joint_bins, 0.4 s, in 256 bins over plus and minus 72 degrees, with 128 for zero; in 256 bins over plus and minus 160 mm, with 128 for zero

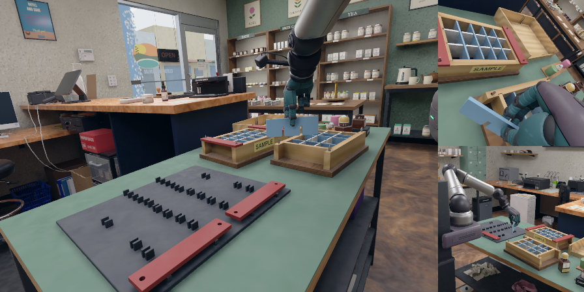R joints -67 64 -79 124 64 31 13, 459 -50 164, 0 0 -100, 53 -85 0, 0, tips 15 39 124, 24 54 126, 6 54 125, -10 41 59, -20 38 56. Torso joints 757. Base. Camera 178 621 291, 62 -74 -26, -78 -63 -8

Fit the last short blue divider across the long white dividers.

147 137 124 123 125 138 143 0 128 128 128 128 128 128 128 128 128 128 128 128 128 128 128 128 128 128 128
